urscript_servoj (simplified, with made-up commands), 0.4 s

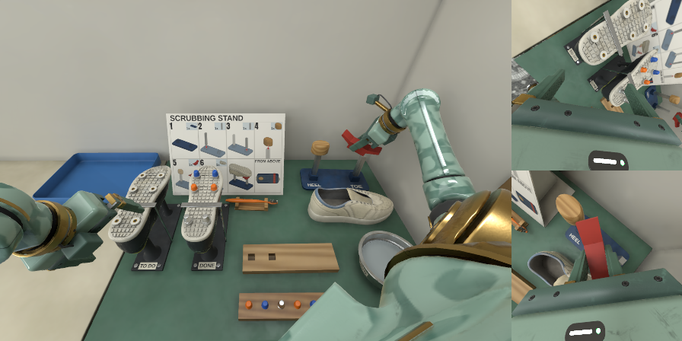R joints 3 51 46 83 93 -109 -13, 377 -675 1010, 53 -1 -85, 22 -96 14, 29. L joints 108 29 -109 117 87 -63 123, 465 28 1060, 37 -33 -87, 10 -92 39, 110. Torso joints 382. Base. Head -38 42. Camera 117 -51 1425, 59 -45 -67, -61 -79 0
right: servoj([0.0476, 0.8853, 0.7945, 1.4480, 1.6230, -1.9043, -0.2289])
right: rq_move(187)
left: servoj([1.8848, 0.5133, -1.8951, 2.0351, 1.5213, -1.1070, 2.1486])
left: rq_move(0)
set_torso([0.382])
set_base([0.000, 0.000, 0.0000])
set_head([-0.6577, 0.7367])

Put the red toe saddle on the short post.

right: servoj([0.1238, 0.9508, 0.7678, 1.2901, 1.5191, -1.8578, -0.0365])
right: rq_move(209)
left: servoj([1.8879, 0.5137, -1.8943, 2.0368, 1.5242, -1.1086, 2.1495])
set_torso([0.381])
set_base([0.000, 0.000, 0.0001])
